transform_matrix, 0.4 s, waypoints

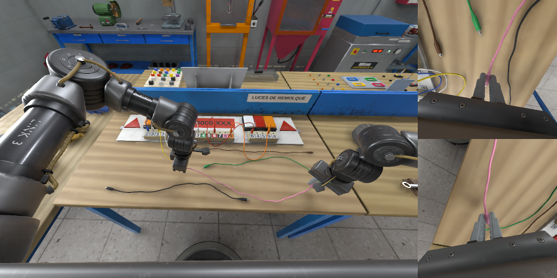R 382 -418 58, 19 -4 -98, 74 67 12, 10. L 462 106 59, 10 12 -99, -98 16 -8, 10. Base. Head 0 49. Camera 129 -1 621, 66 0 -75, -1 -100 0
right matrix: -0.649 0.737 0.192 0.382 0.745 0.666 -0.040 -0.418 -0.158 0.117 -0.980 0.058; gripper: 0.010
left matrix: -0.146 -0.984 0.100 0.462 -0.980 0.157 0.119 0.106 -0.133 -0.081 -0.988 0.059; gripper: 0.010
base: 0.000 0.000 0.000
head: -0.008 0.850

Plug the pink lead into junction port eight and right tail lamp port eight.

right matrix: -0.320 0.877 0.359 0.425 0.942 0.253 0.221 -0.404 0.102 0.409 -0.907 0.098; gripper: 0.000
left matrix: 0.110 -0.951 0.288 0.488 -0.979 -0.154 -0.134 0.068 0.172 -0.267 -0.948 0.099; gripper: 0.000
